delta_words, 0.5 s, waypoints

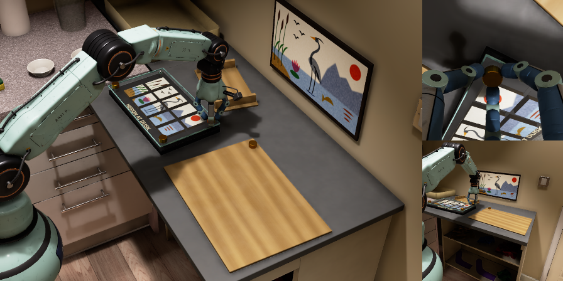R 0 1120 1445, 0 100 0, -87 0 -49, 24, tips 0 -20 146, 18 10 146, -17 10 145. Base. Camera 1171, 0 64 77, 100 0 0

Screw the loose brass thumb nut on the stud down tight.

R left 1 cw 11 close 4t500500500i500500500m505498501 B500500500
